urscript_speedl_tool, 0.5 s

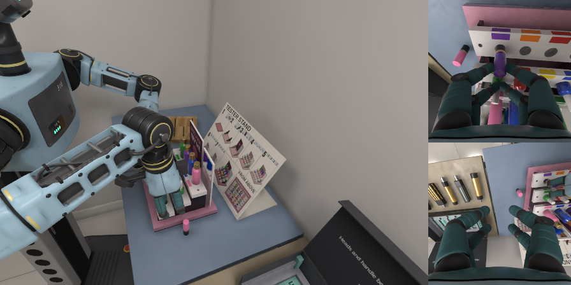R -67 457 346, 14 99 4, -28 0 96, 30, tips 18 -23 131, 19 23 131, -19 23 131, -19 -23 131. L -120 646 550, 43 90 10, -39 9 92, 14, tips 18 16 130, 19 -15 131, -19 -5 130, -19 5 130. Base. Camera 767, 4 61 79, 100 -7 0

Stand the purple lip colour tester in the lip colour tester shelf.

speedl(in_tool([0.000, 0.000, 0.000, 0.00, 0.00, 0.00]), a=5) # right
rq_move(187) # right
set_thumb([0.000, 0.000, 0.000]) # right
set_index([0.000, 0.000, 0.000]) # right
set_middle([0.000, 0.000, 0.000]) # right
set_ring([0.000, 0.000, 0.000]) # right
speedl(in_tool([0.004, -0.005, 0.008, -0.06, 0.01, 0.02]), a=5) # left
rq_move(255) # left
set_thumb([0.000, 0.009, 0.005]) # left
set_index([0.000, -0.011, 0.008]) # left
set_middle([0.000, -0.009, 0.008]) # left
set_ring([0.000, 0.009, 0.008]) # left
set_base([0.000, 0.000, 0.000])
